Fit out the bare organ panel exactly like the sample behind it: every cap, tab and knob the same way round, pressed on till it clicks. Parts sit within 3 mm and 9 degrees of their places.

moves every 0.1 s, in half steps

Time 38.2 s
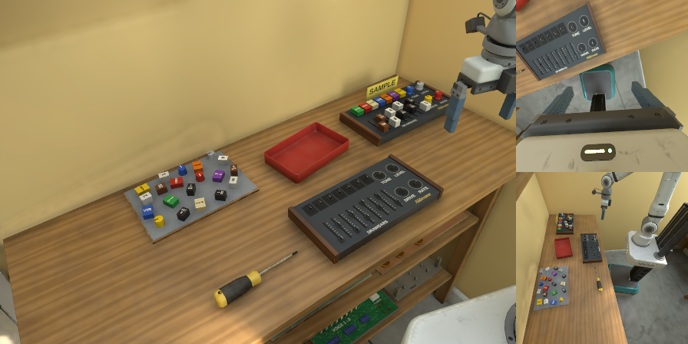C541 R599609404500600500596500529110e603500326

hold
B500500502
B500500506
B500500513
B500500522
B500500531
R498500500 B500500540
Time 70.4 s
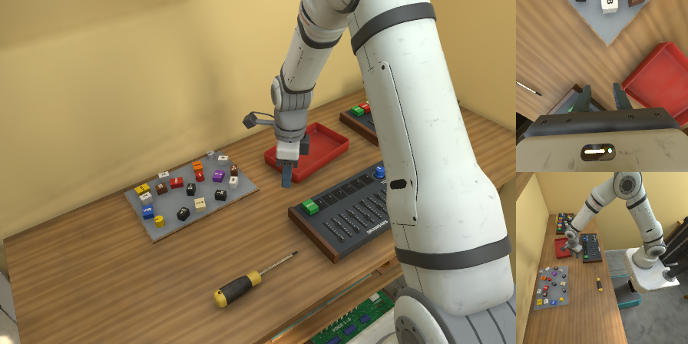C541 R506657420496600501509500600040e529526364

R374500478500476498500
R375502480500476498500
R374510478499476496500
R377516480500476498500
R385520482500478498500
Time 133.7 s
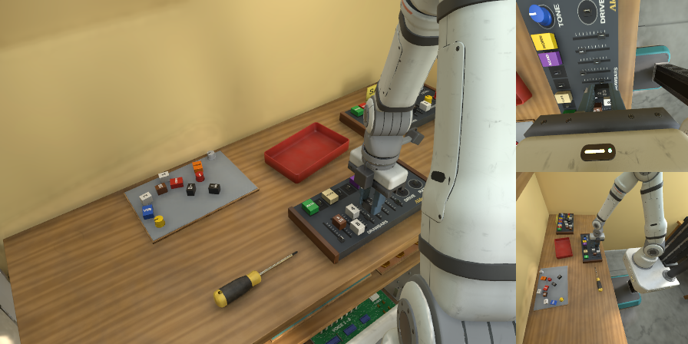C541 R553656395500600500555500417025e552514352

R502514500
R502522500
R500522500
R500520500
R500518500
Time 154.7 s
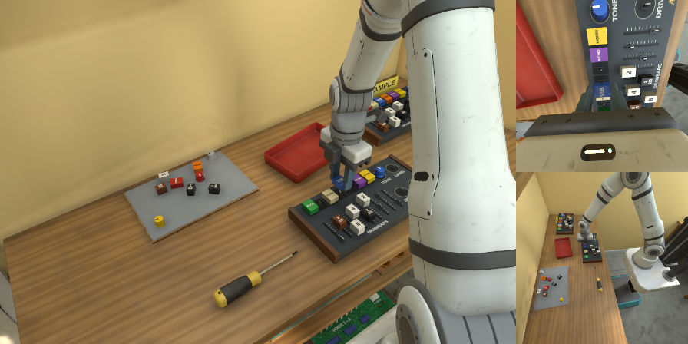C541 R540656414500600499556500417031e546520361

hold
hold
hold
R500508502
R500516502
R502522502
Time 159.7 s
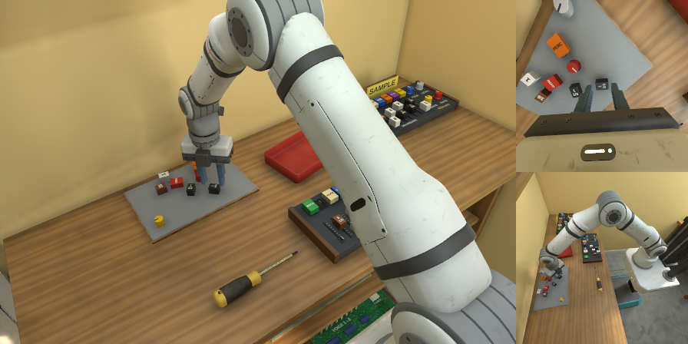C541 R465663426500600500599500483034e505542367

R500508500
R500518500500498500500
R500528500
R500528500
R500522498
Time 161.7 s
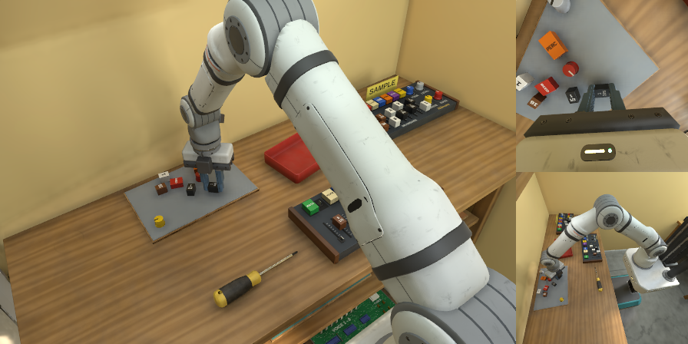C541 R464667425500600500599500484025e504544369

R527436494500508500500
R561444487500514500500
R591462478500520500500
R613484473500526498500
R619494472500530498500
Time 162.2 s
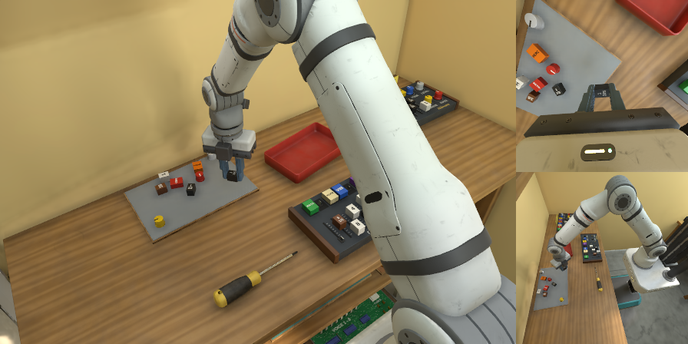C541 R481656422500600500596500471025e515531363

R621500471500530498500
R621500471500530500500
R623500473500530500500
R621500471500530500500
R621500471500530498500
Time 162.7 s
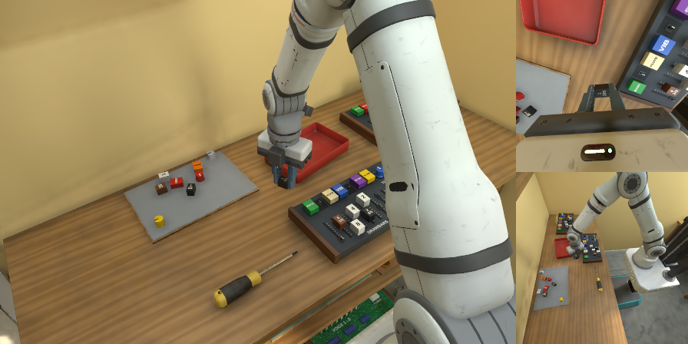C541 R511656415499600500585501447025e530522360

R621502471500528498500
R623500473500528498500
R621500473500530500500
R621500471500530500500
R615500473500528498500
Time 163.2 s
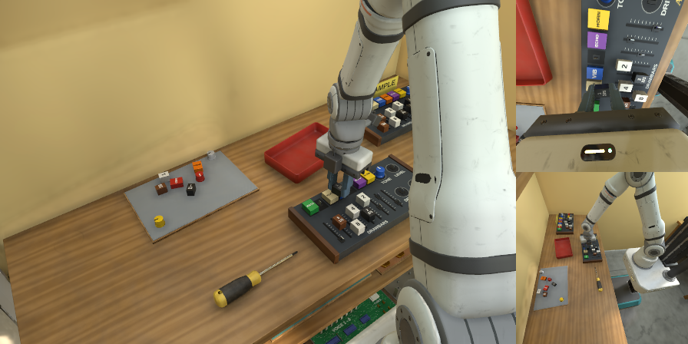C541 R541656407499600500568501427025e546517357

R603500475500524498500
R586500481500520498500
R563500486500514498500
R539498491500510498500
R518500496
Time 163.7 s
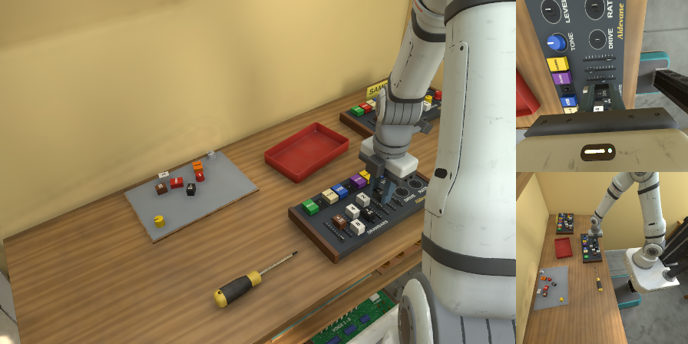C541 R561656403500600500556500417025e556516355

R506500499
hold
hold
hold
R500508500
R502516502
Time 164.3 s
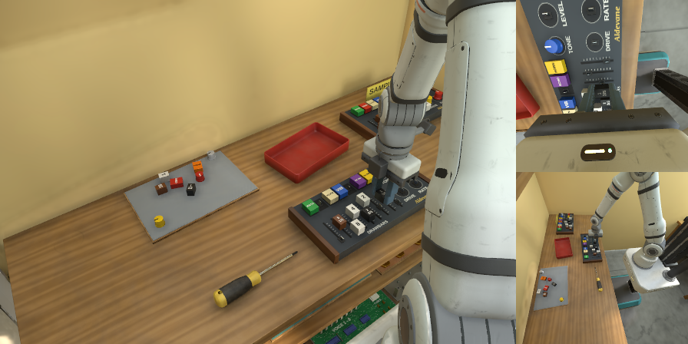C541 R561657403500600500556500417025e557516355

R502522502
R502522502
R500520500
R500516500
R500518500
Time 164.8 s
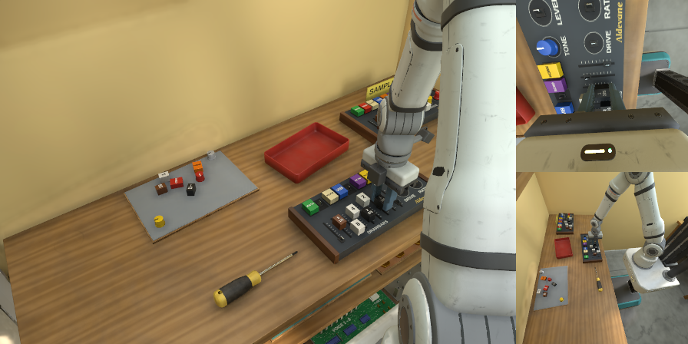C541 R562661403500600500556500417025e557519359

R500522500
R500526500
R500528500
R500532500
R500530500
R500520500
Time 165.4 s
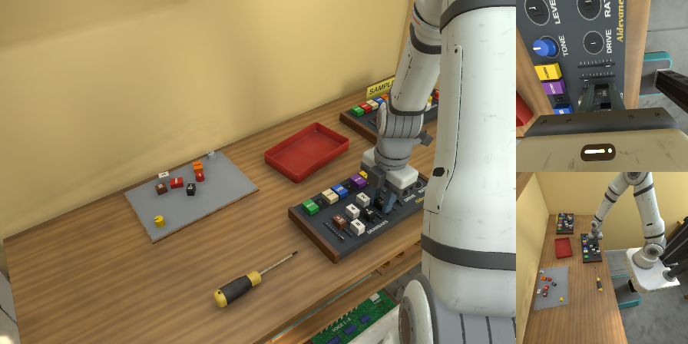C541 R562663403500600500556500417025e558521361

R500508500
R500504500
R500504500500500500500
hold
hold
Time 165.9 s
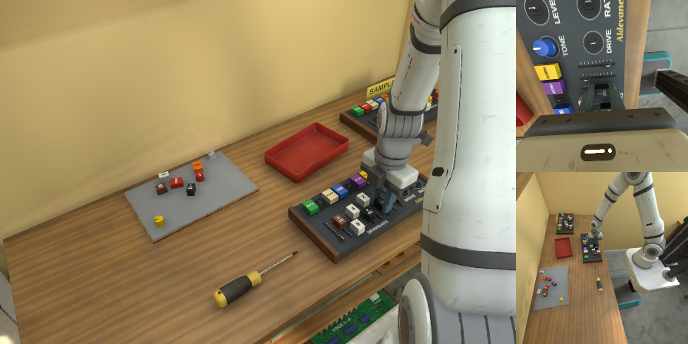C541 R562663403500600500555500417025e558520361

R500504500500500500510
R500504500500500500508
hold
hold
hold
hold
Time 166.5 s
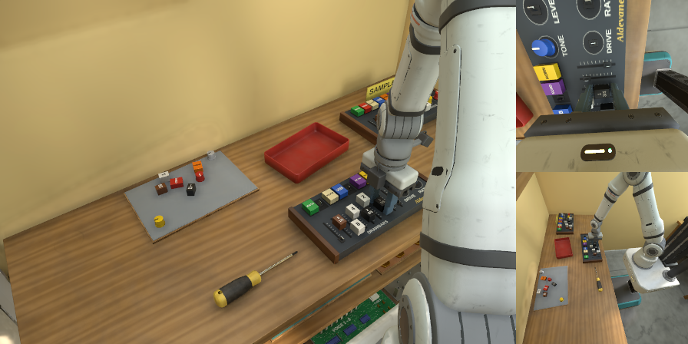C541 R562663403500600500555500417033e558521361

R500488500
R500476500
R500466498
R496466499500496500500
R473478506500482500500
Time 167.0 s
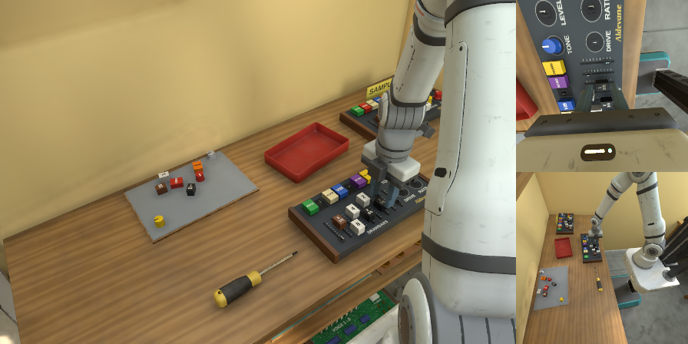C541 R561657403500600500557500418033e557517357

R445490512500464500500
R410500518500444500500
R386500523500428500500
R372500524500418500500
R370500524500416500500
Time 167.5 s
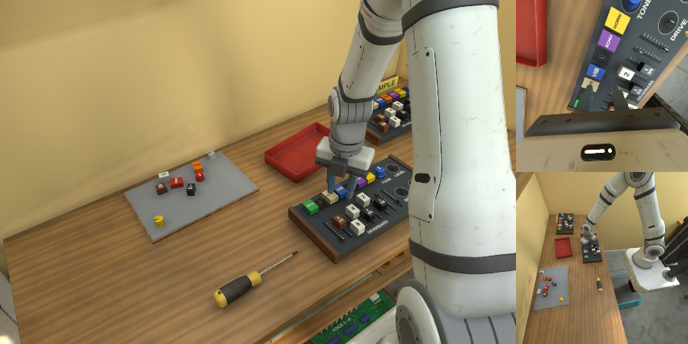C541 R536657408500600500592500461033e545518358

R371500526500418500500
R371498526500418500500
R369498527500416502500
R370500524500416502500
R371500526500418502500
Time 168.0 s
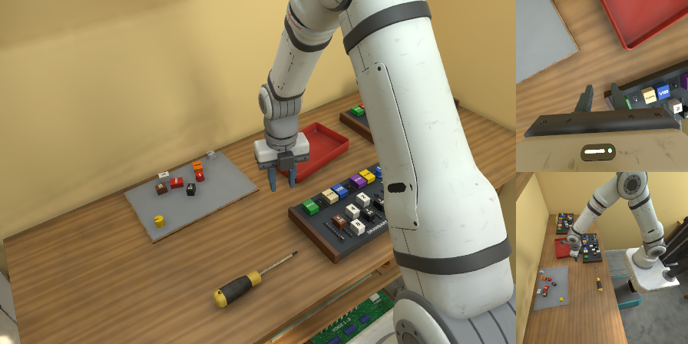C541 R504657414500600500595500531033e528523360

R371500526500418500500
R371500526500418500500
R370502524500416500500
R373510526500416502500
R375516526500418502500
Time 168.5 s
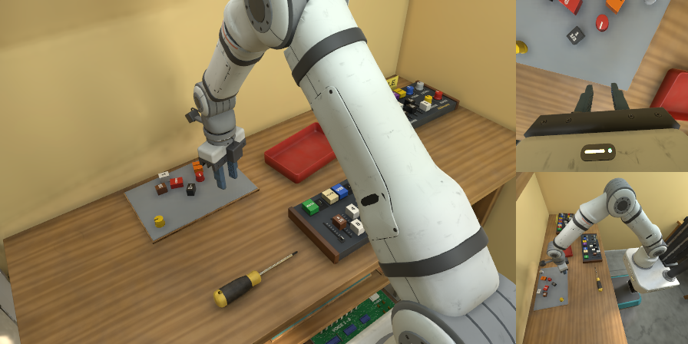C541 R471658421500600500551500586033e511534363

R382520524500426502500
R396520521500434500500
R421518515500450500500
R447512512500466502500
R473506506500482502500
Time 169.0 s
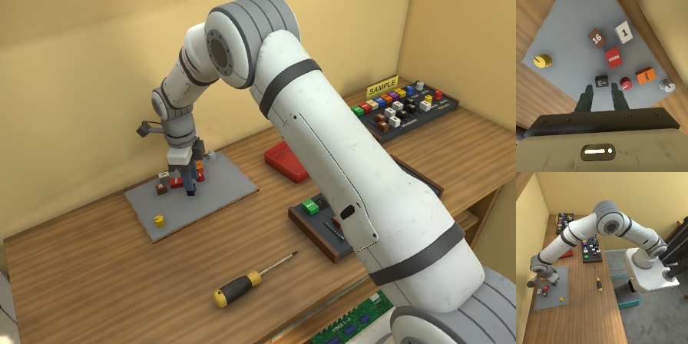C541 R450662425500600500507500600033e498547367

R488502503500492502500
hold
hold
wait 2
R502508500
R500518498
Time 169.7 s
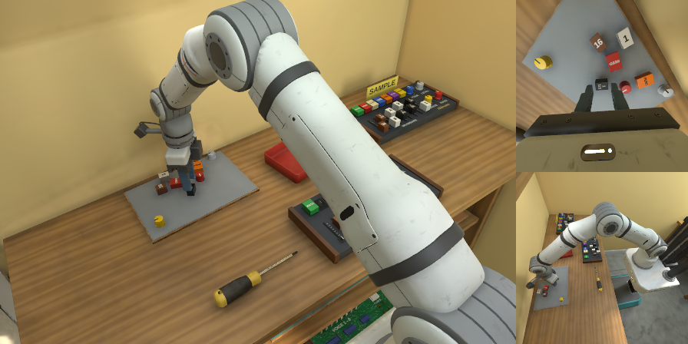C541 R450663426500600500506500600033e497548367

R500526498500502500500
R500528500
R500522500
R500516500
hold
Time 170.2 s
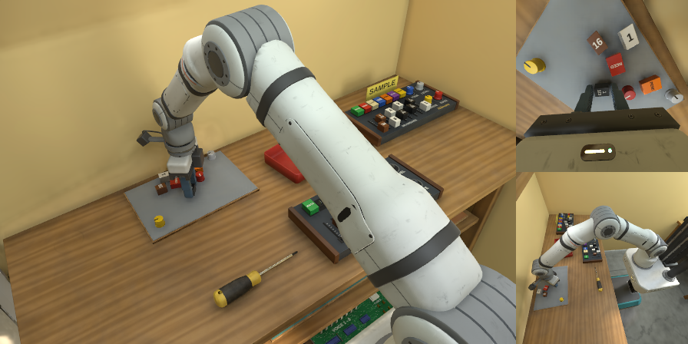C541 R450669425500600500506500600033e496552368

hold
hold
R502500500500500500467
hold
hold
hold
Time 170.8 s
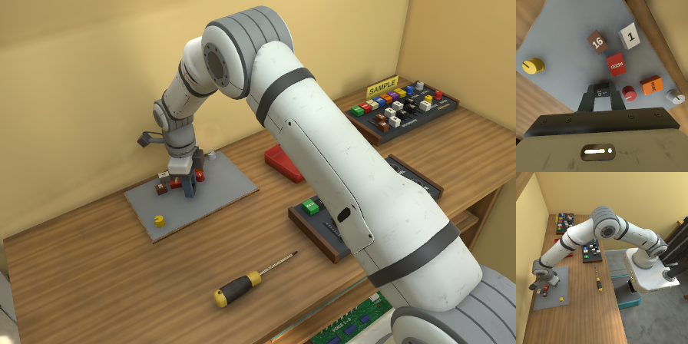C541 R450669425500600500506500600026e496552368

hold
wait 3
R500486500
R502470500
R512448497500498500500
R528436496500496500500
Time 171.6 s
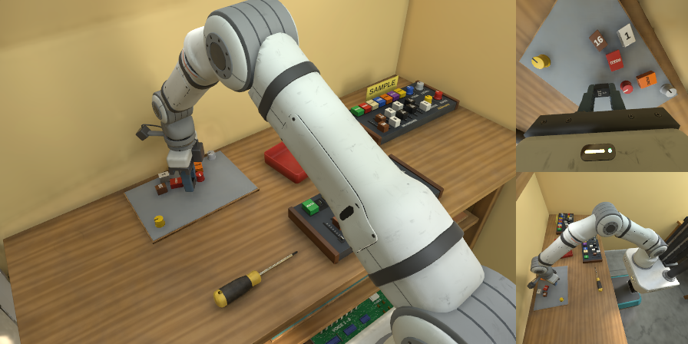C541 R451663425500600500506500600025e498548367

R562444493500490500500
R594464488500484498500
R615484485500480498500
R622494485500480500500
R626500485500480500500
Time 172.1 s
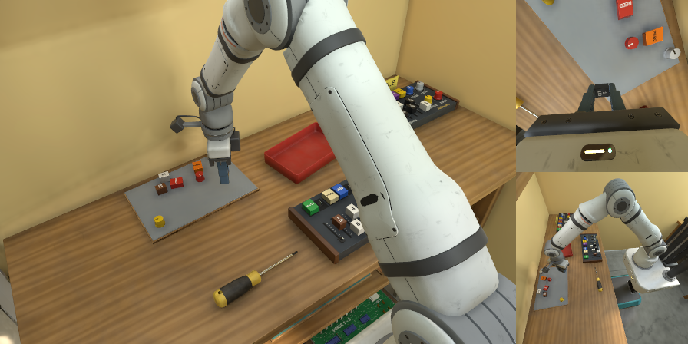C541 R476656422499600500491500600025e511534364

R626500485500480498500
R626500485500478498500
R626500485500478498500
R626500485500480500500
R626500485500480500500
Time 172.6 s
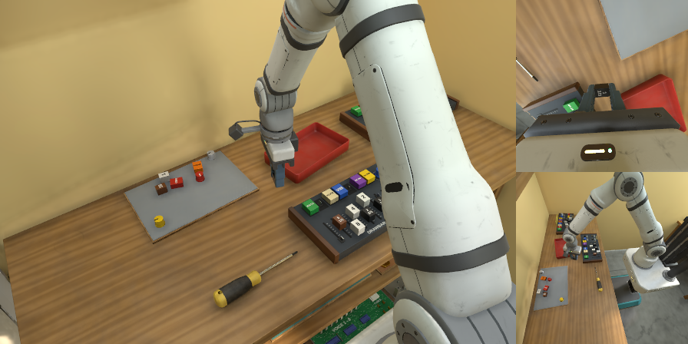C541 R507656418499600500473500596025e527525362

R624500485500480498500
R625500483500480498500
R626500485502480498500
R626500485502480500500
R624500485500478498500
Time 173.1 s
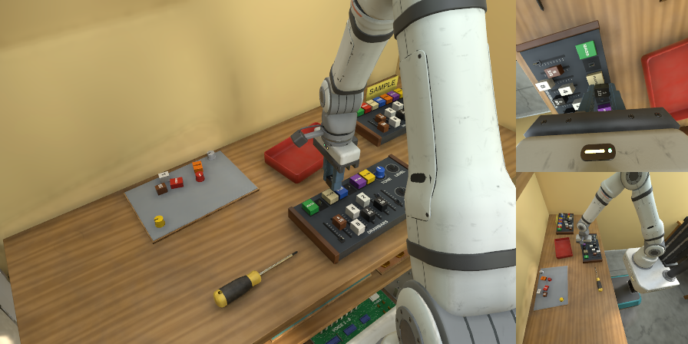C541 R538656414499600500457499590025e543520361

R619500484500480498500
R606500487500482498500
R590498488500486498500
R562500493500490498500
R540500495500494500500
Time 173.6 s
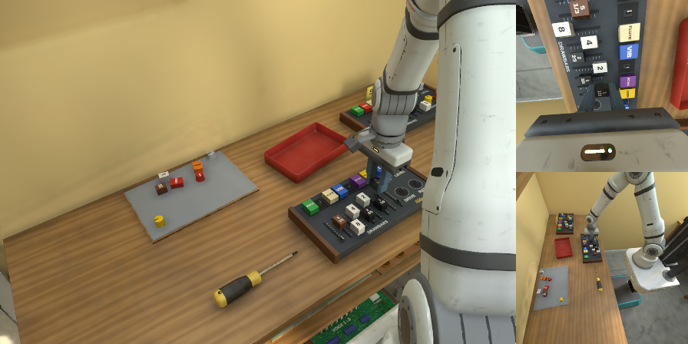C541 R561656411500600500446500584025e556519359

R518500498500496500500
hold
hold
R500500500
hold
hold
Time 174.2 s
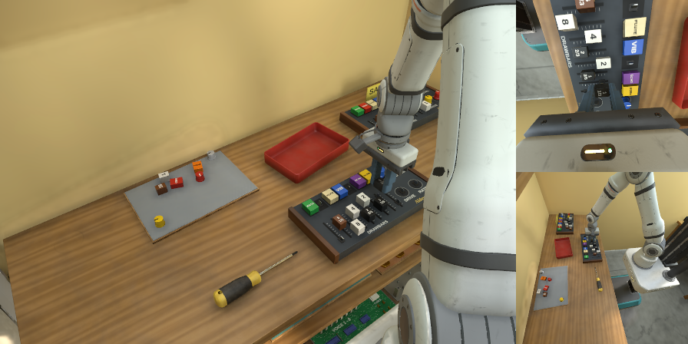C541 R562656411500600500444500583025e557519359

hold
R500506500
R500514500
R500522500
R500522502
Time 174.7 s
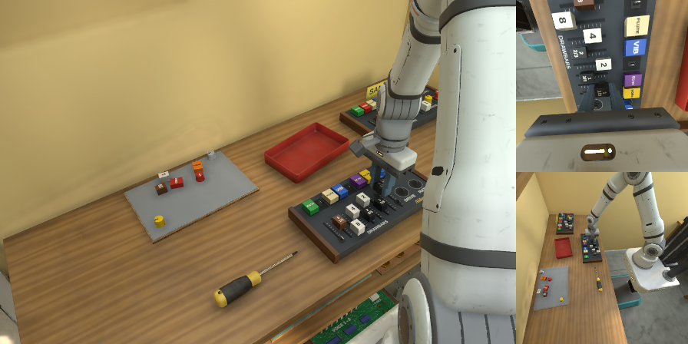C541 R562659411500600500444500583025e558520361

R500520500
R500518500
R500518500
R500522500
R500526500
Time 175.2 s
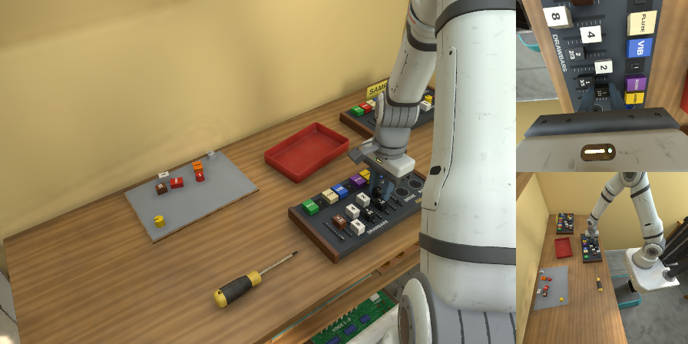C541 R562663411500600500444500583025e558523364

R500530500
R500532500
hold
R500520500
R500508500
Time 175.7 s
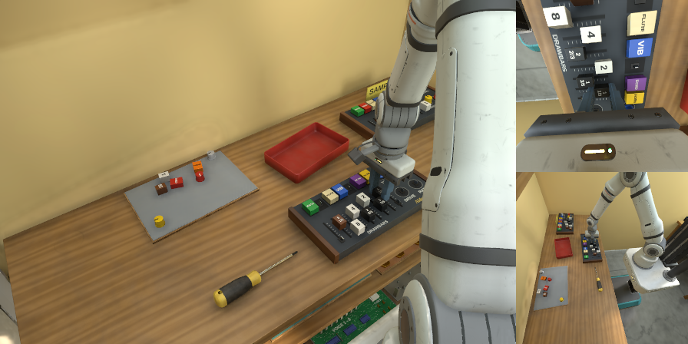C541 R562663411500600500445500583025e558523364

R500506500
hold
hold
R500504500500500500510
R500504500500500500508
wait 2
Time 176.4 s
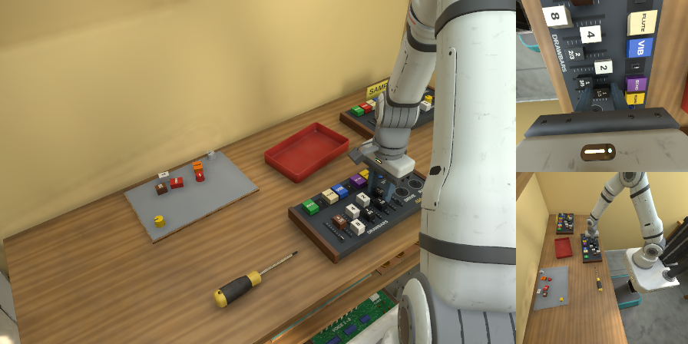C541 R562663411500600500445500583033e558523364

hold
hold
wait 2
R500488500
R500476500
R500466500
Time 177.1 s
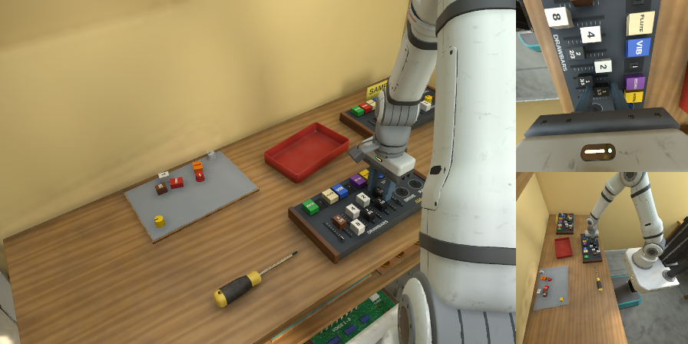C541 R562661411500600500445500583033e558522363

R496466499500502500500
R475476506500510500500
R447490510500520500500
R414498517500532502500
R390500520498542502500
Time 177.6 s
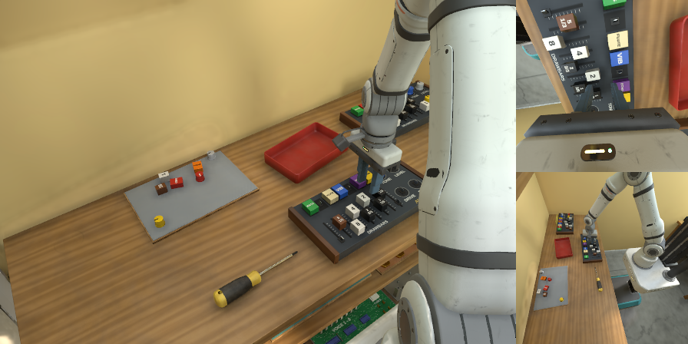C541 R555657412500600500452500588033e552520360

R378500523499548504500
R375500526499548504500
R375500526499548504500
R374500524499548504500
R374500524501550504500
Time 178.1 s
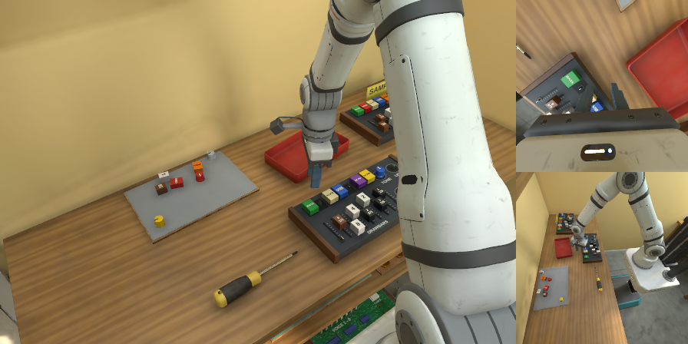C541 R522657419497600500495500600033e537523363

R376500523501550504500
R377498525501548504500
R377500525501548504500
R377500525501548504500
R377498525501550504500
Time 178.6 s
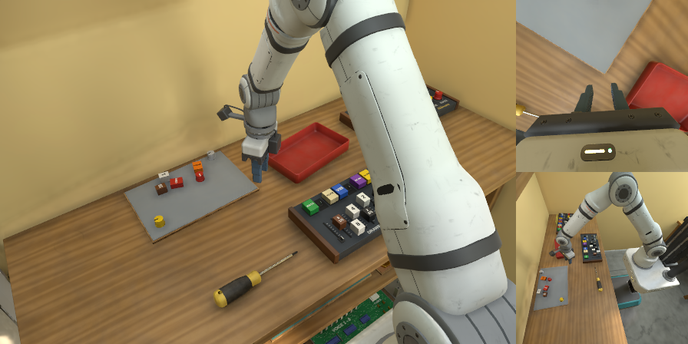C541 R494657425496600502533500595033e521530365

R377498525501550504500
R377498525501548504500
R377502525503548503500
R377504527503548503500
R377510525503548503500
